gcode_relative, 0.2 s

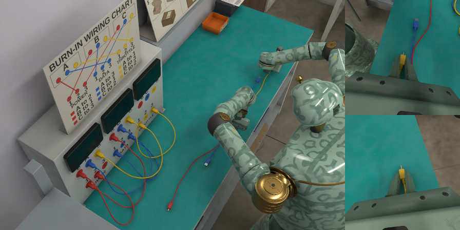R 592 -498 17, 15 -65 -74, -97 -24 1, 14. L 453 17 16, -18 65 -74, 97 26 0, 14. Base. Camera -47 835 1369, 45 -43 -78, -69 -72 0

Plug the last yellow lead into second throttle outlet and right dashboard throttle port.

T1 G91 G1 X-0.2 Y3.3 Z11.1 A0.0 B0.1 C0.4 S0.0
T2 G91 G1 X1.2 Y-2.4 Z11.4 A0.1 B0.1 C-0.5 S0.0
